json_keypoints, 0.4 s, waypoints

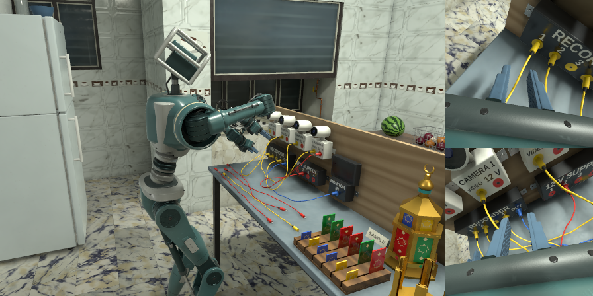R 547 74 245, 79 -11 -61, -26 -95 -15, 27. L 587 277 97, 78 16 -60, 29 -95 13, 27. Base. Camera -339 -1305 663, 39 87 -29, 91 -41 0
{"right": {"points": [452.9, 87.0, 318.3, 553.1, 96.0, 248.7, 541.1, 51.2, 241.6]}, "left": {"points": [493.1, 258.2, 169.5, 593.9, 255.1, 100.4, 580.2, 299.6, 94.4]}, "base": [0.0, 0.0, 0.000]}

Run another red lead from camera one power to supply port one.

{"right": {"points": [391.8, -2.2, 265.7, 486.3, -30.2, 193.8, 462.1, -66.7, 189.6]}, "left": {"points": [456.4, 215.3, 153.0, 543.7, 262.7, 82.1, 512.9, 293.8, 78.6]}, "base": [0.1, 0.0, 0.000]}
